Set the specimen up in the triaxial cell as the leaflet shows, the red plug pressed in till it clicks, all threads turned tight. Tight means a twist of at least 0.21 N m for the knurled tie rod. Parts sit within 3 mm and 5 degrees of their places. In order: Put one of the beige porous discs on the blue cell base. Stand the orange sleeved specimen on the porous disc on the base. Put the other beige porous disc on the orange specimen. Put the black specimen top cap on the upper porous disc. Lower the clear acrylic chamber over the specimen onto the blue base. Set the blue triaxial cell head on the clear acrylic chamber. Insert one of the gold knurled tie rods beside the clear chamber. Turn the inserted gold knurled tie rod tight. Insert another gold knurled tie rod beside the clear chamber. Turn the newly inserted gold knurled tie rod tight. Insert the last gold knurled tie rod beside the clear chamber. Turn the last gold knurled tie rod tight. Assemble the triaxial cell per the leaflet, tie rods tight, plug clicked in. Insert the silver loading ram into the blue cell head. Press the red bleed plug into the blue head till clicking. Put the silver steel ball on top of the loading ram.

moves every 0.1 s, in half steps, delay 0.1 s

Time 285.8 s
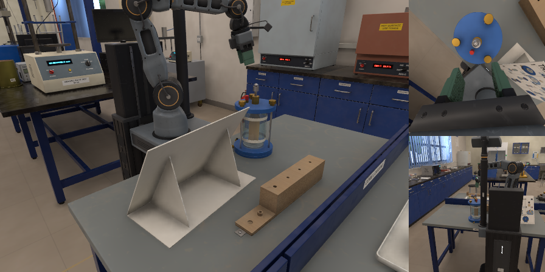C523 R540534504523597504514500401050e445482490

done
